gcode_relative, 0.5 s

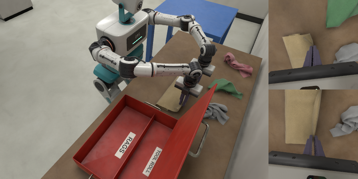R 569 -143 65, 0 0 -100, 100 2 0, 9. L 567 36 65, 0 0 -100, 100 2 0, 3. Base. Camera 704 -803 904, -38 53 -76, 81 59 1

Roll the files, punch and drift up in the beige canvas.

T1 G91 G1 X0.7 Y0.5 Z-0.5 A0.0 B0.0 C0.0 S8.8
T2 G91 G1 X0.0 Y0.0 Z0.0 A0.0 B0.0 C0.0 S0.0
